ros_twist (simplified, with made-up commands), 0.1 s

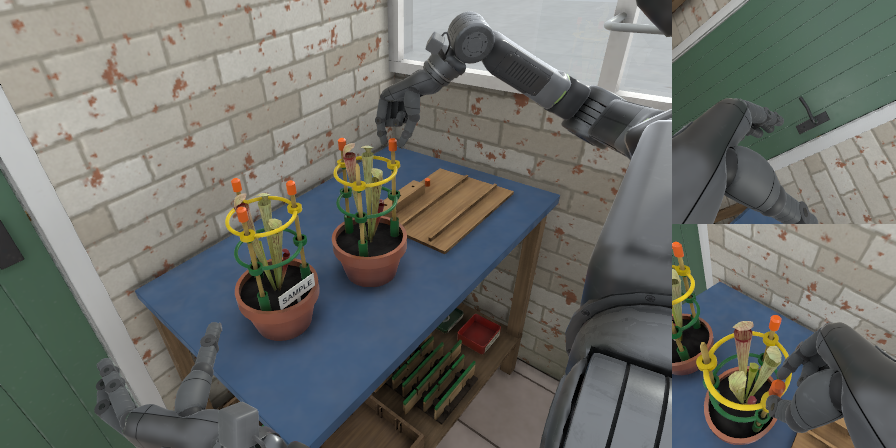R 490 -268 313, 0 38 -93, 100 3 2, 10, tips 15 29 124, 15 65 126, 7 44 70, -10 41 63, -21 39 57. L 447 305 305, 81 -57 8, -58 -81 10, 96, tips 15 12 123, 21 -106 124, 4 -106 125, -13 -107 122, -28 -104 102. Base. Camera 73 434 679, 53 -63 -56, -80 -59 -9

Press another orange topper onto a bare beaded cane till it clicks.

right_twist: {linear: {x: -0.005, y: 0.001, z: 0.023}, angular: {x: -0.50, y: 0.01, z: 0.00}}
right_gripper: {position: 0.009}
right_thumb: {thumb_x: 0.000, thumb_y: 0.000, thumb_z: 0.000}
right_index: {index_x: 0.000, index_y: 0.000, index_z: 0.000}
right_middle: {middle_x: 0.000, middle_y: 0.000, middle_z: 0.000}
right_ring: {ring_x: 0.000, ring_y: 0.000, ring_z: 0.000}
right_little: {little_x: -0.004, little_y: -0.005, little_z: 0.014}
left_twist: {linear: {x: 0.000, y: 0.000, z: 0.000}, angular: {x: 0.00, y: 0.00, z: 0.00}}
left_gripper: {position: 0.096}
left_thumb: {thumb_x: 0.000, thumb_y: 0.000, thumb_z: 0.000}
left_index: {index_x: 0.000, index_y: 0.000, index_z: 0.000}
left_middle: {middle_x: 0.000, middle_y: 0.000, middle_z: 0.000}
left_ring: {ring_x: 0.000, ring_y: 0.000, ring_z: 0.000}
left_little: {little_x: 0.000, little_y: 0.000, little_z: 0.000}
cmd_vel: {linear: {x: 0.000, y: 0.000}, angular: {z: 0.00}}
